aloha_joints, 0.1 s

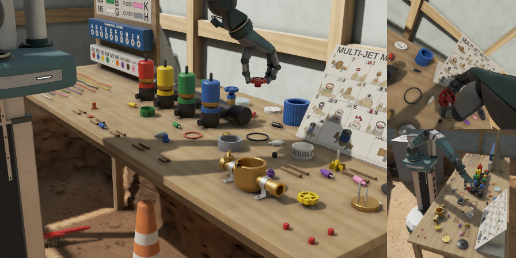R joints -68 47 81 15 0, 310 644 197, 0 0 -100, 39 92 0, 38, tips 15 19 124, 24 72 125, 6 72 126. Torso joints 724. Base. Camera 1287 -304 504, -76 57 -32, 60 80 1
[-1.179, 0.817, 1.411, 0.269, 0.006, 0.39, 0.015, 0.019, 0.124, 0.024, 0.072, 0.125, 0.006, 0.072, 0.126, 0.724, 0.000, 0.000, 0.000]

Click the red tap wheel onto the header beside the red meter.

[-1.179, 0.817, 1.411, 0.269, 0.002, 0.24, 0.015, 0.034, 0.121, 0.023, 0.065, 0.124, 0.006, 0.064, 0.123, 0.724, 0.000, 0.000, 0.102]
